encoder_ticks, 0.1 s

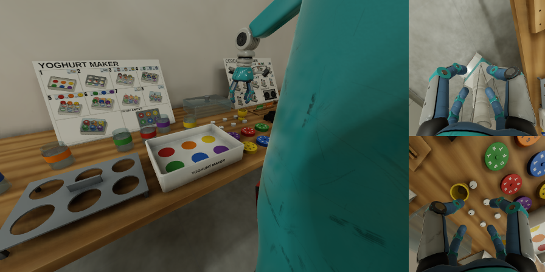R joints 73 106 -107 83 115 -59 -87, 307 -684 117, 0 0 -100, 36 93 0, 62, tips 0 -38 123, 38 0 123, 0 38 123, -38 0 124. L joints 107 82 -114 127 -81 63 49, 364 316 180, 1 -1 -100, 99 -15 1, 49, tips 0 31 123, 31 0 123, 0 -31 123, -32 0 123. Torso joints 446. Base. Head -59 30. Camera 123 -77 284, 45 -74 -50, -86 -52 0
2874,3257,832,2992,3357,1382,1058,62,0,-38,123,38,0,123,0,38,123,-38,0,124,3270,2984,749,3495,1124,2759,2610,49,0,31,123,31,0,123,0,-31,123,-32,0,123,446,0,0,2048,1378,2390

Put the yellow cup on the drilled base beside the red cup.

2894,3206,725,2867,3465,1414,1026,62,0,-38,123,38,0,123,0,38,123,-38,0,123,3269,2983,748,3495,1123,2759,2610,50,0,31,122,31,0,123,0,-31,122,-32,0,123,447,0,0,2048,1378,2390
